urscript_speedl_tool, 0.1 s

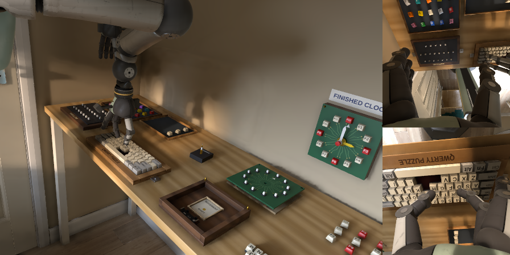R -187 440 897, -2 100 2, -66 -2 75, 40, tips 0 -30 145, 23 92 138, 0 28 146, -23 93 137. L -296 235 1178, 0 100 0, 53 0 -85, 126, tips 0 76 145, 23 -74 147, 0 -74 147, -23 -74 147. Base. Camera 1317, 5 39 92, 99 -12 0

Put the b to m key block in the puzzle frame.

speedl(in_tool([0.000, 0.000, 0.000, 0.00, 0.00, 0.00]), a=5) # right
rq_move(173) # right
set_thumb([0.000, 0.000, 0.000]) # right
set_index([0.000, 0.020, -0.014]) # right
set_middle([0.000, 0.000, 0.000]) # right
set_ring([0.000, 0.022, -0.022]) # right
speedl(in_tool([0.000, 0.000, 0.000, 0.00, 0.00, 0.00]), a=5) # left
rq_move(0) # left
set_thumb([0.000, 0.000, 0.000]) # left
set_index([0.000, 0.000, 0.000]) # left
set_middle([0.000, 0.000, 0.000]) # left
set_ring([0.000, 0.000, 0.000]) # left
set_base([0.000, 0.000, 0.00])
